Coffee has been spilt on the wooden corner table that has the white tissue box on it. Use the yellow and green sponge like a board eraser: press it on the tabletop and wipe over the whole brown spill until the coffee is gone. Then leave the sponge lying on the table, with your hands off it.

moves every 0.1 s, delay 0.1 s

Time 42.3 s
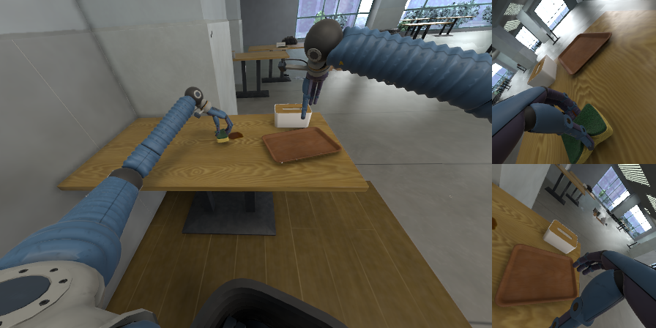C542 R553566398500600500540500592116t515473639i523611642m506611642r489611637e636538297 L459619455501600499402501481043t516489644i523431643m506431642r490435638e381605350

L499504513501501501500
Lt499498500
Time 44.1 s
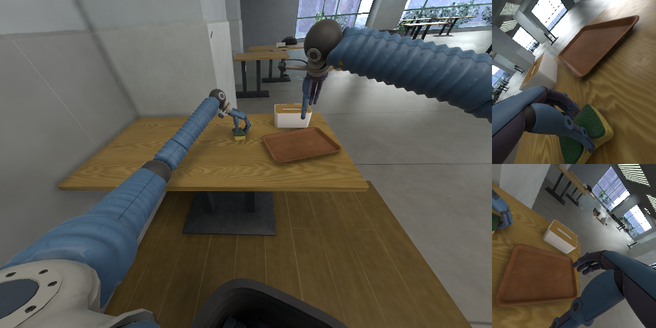C542 R552566399500600500540500592116t515473639i523611642m506611642r489611637e636538297 L486626465500600500402500483046t515493644i523432642m506432642r490436637e405605361

L520500510
L506500511
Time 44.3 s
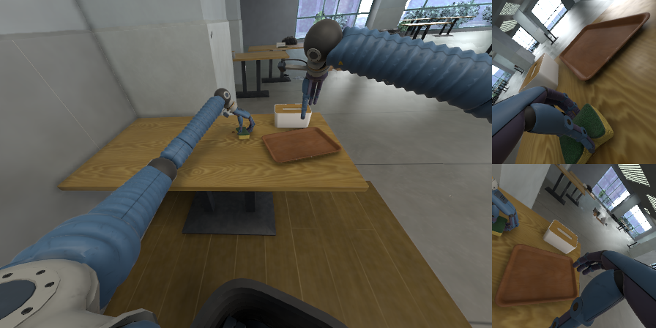C542 R552566399500600500540500592116t515473639i523611642m506611642r489611637e636538297 L491626467500600500402500483046t515493644i523432642m506432642r490436637e411604363

L495500511
L482500506i500501500
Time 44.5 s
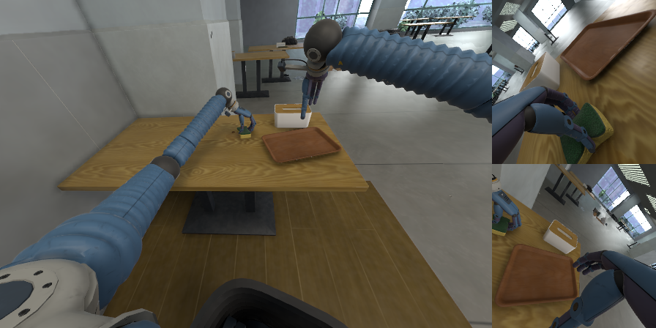C542 R552566399500600500540500592116t515473639i523611642m506611642r489611637e635538297 L492626469500600500401500483046t516493644i523431642m506432642r490436637e413603364

L471500500
L464501496
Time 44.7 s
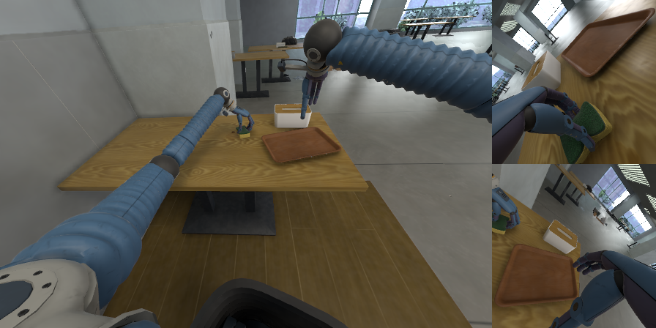C542 R552566399500600500540500592116t515473639i523611642m506611642r489611637e635537297 L488626470500600500401500483046t516491644i523430643m506431642r490435638e413602364

L463501493r500501500
R501498498 L463501492e476501492
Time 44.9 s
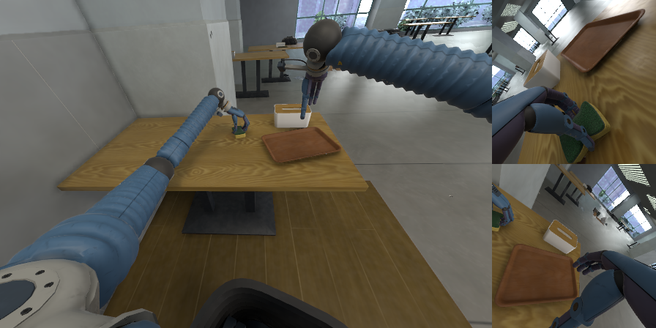C542 R552566399500600500540500592116t515473639i523611642m506611642r489611637e635537297 L481626470500600500401500483045t516490644i523429643m506431642r490435638e408603362

L463500492r500501500
L463500492
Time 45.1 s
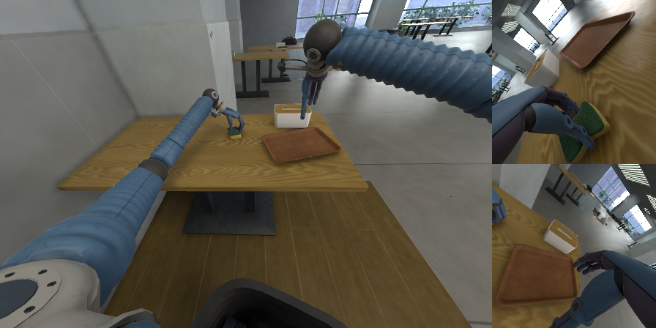C542 R552566399500600500540500592116t515473639i523611642m506611642r489611637e635538297 L474626469500600500402501483045t515490644i523429643m506431642r490434638e403604361

L463501492
L464501492r500502499
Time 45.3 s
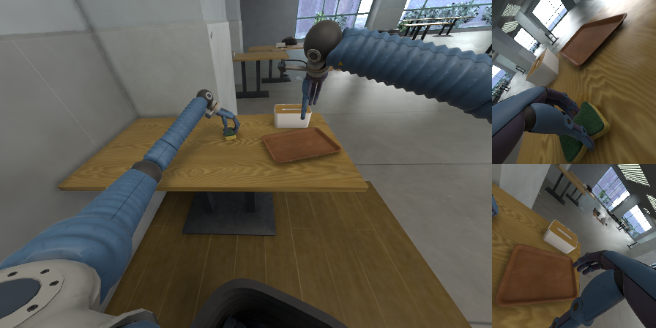C542 R552566399500600500540500592116t515473639i523611642m506611642r489611637e636538297 L466626467500600501401501483045t515490644i523429643m506431642r490433638e397604359

L464500493
R500498499 L470500493r500502499
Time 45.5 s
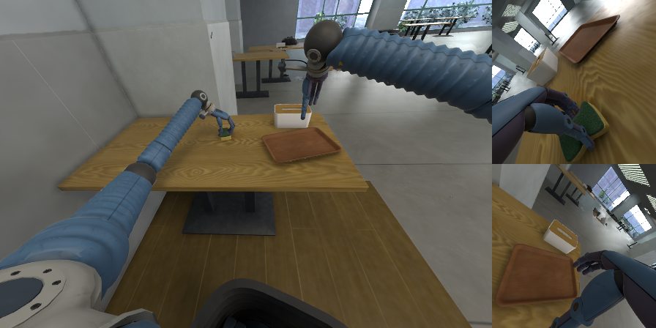C542 R552566399500600500540500592116t515473639i523611642m506611642r489611637e636538297 L459626466501600501401501483045t515490644i523429643m506431642r489433638e392604357

L477501494r500501500
L487501496
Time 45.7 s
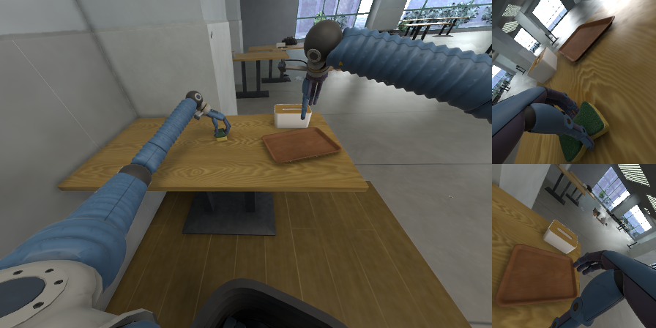C542 R552566399500600500540500592116t515473639i523611642m506611642r489611637e636538297 L454626465501600501401501483045t515490644i523429643m506431642r489432638e388604355

hold
hold
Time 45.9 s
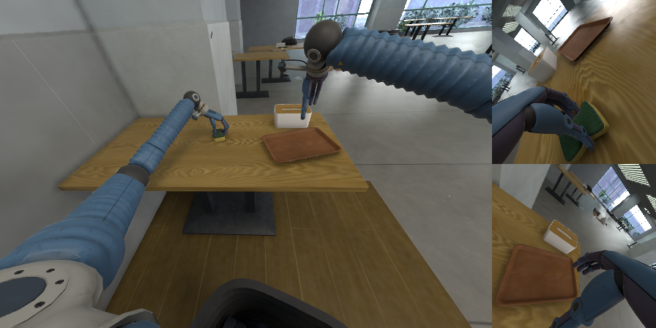C542 R553566399500600500540500592116t515473639i523611642m506611642r489611637e636538297 L452626465501600500401501483045t515490644i523429643m506430642r489432638e386604354

hold
L499497499i500502499m500501500r500501499
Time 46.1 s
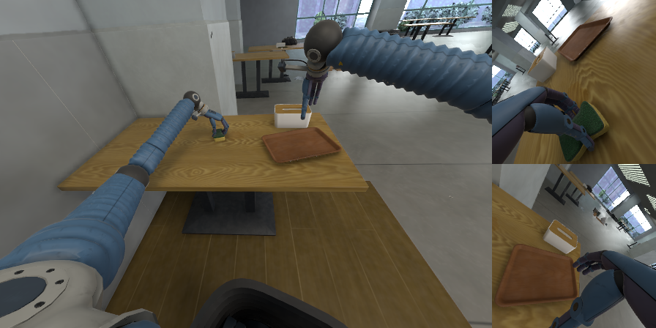C542 R552566399500600500540500592116t515473639i523611642m506611642r489611637e636538297 L452626465501600500401501483045t515490644i523429643m506430642r489431638e386604354

L499493499t500498500i500501499m501500500r500499499
L499494498t500503500i500496500m500495500r500493499
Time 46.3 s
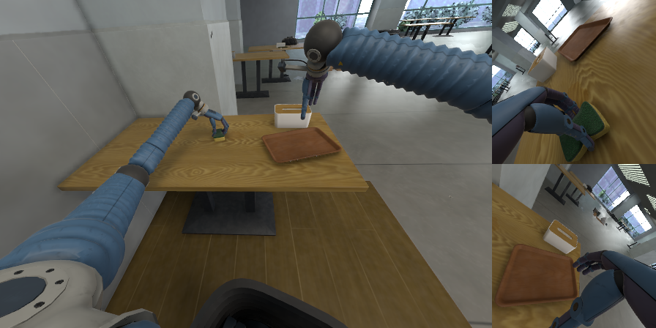C542 R552566399500600500540500592116t515473639i523611642m506611642r489611637e636538297 L452626465500600500401500483046t515490644i523429643m506430642r489431638e386604354

Lt500507499i499492500m500491500r500489500
Lt500510498i499489499m500487499r500486500
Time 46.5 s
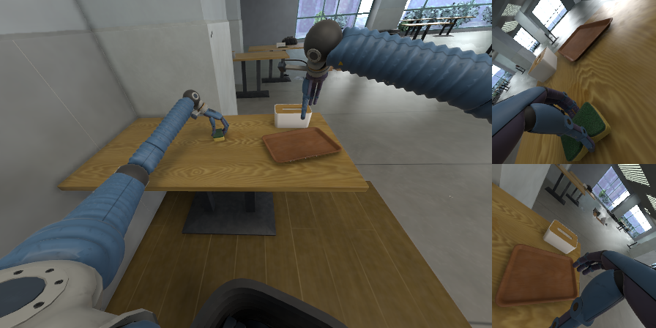C542 R553566399500600500540500592116t515473639i523611642m506611642r489611637e636538297 L451625464500600500401500483053t515493644i523425643m506425643r489426637e386603354

Lt500511498i499488499m500488499r500488500
L501497499t499509498i500494499m500493499r500495500
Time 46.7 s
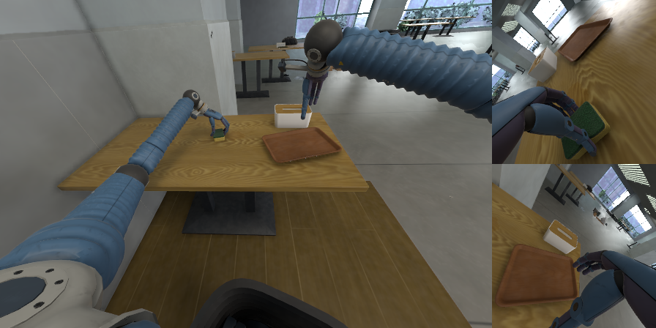C542 R553566399500600500540500592116t515473639i523611642m506611642r489611637e636538297 L451625464500600500402500483066t515499643i523418642m506417642r489416638e386603354

Lt499504499i500499500m500499500
Lt500499500m500502500
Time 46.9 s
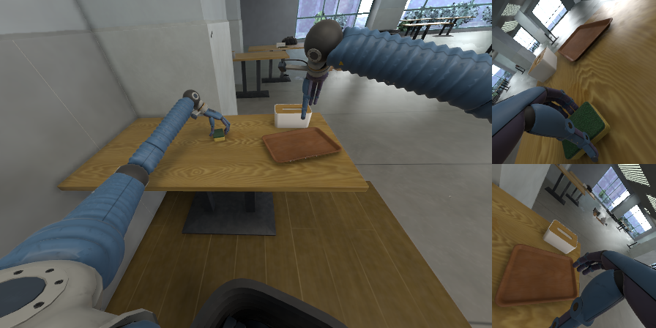C542 R553566398500600500540500592116t515473639i523611642m506611642r489611637e636538297 L451625464500600500401500483077t515505642i523413642m506413641r489413638e386603354

Li500502501r500501500
Lt500498500
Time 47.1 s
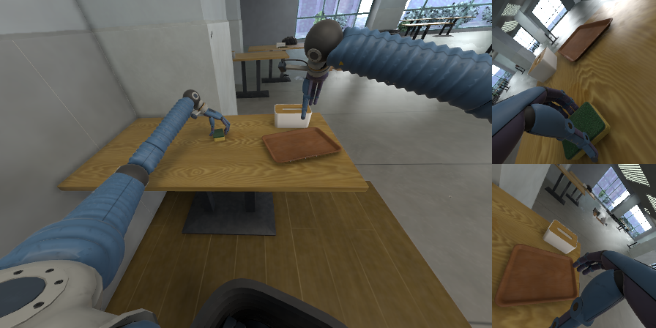C542 R553566398500600500540500592116t515473639i523611642m506611642r489611637e636538297 L451625464500600500401500483074t515503642i523414642m506414642r489414638e386603354

L500497499t500502499i500498500m500498500r500498500
L500490499t500506499i500494500m500494501r500494500
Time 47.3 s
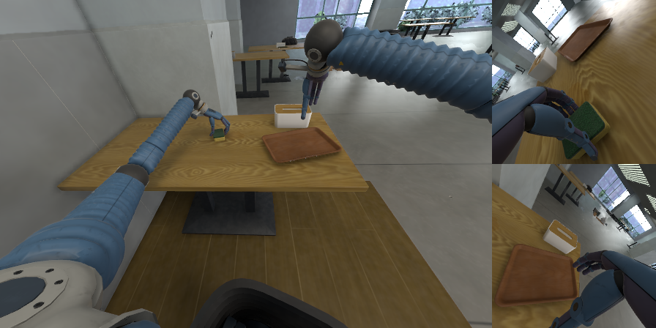C542 R553566398500600500540500592116t515473639i523611642m506611642r489611637e636538297 L451625464500600500401500483072t515502642i523415642m506414642r489414638e386603354

L500481499t500509501i500491500m500491501r500491500
L501468498t500513499i500490500m500490500r500490500
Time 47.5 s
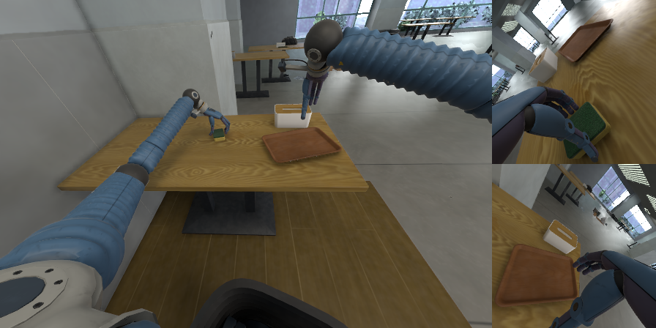C542 R553566398500600500540500592116t515473639i523611642m506611642r489611637e636538297 L451623465500600500402500483080t515506642i523411642m506410642r489410638e386603354

L501459495t501503501
L500455488t500504499
